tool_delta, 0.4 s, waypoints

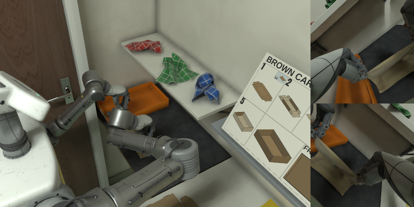R -55 965 952, 8 99 8, 74 -11 66, 0, tips 17 41 136, 25 54 136, 6 53 136, -11 51 132. L -162 957 1131, 9 99 5, -88 10 -47, 0, tips 17 -40 135, 26 -54 136, 7 -53 136, -11 -52 131. Base. Camera 1108, 0 64 77, 100 1 0

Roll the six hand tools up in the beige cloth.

R507465511497499500500t502516495i497491497m499496497r500501499 L502536512503499498500t502484495i498508497m499504498r500499500 B500500500
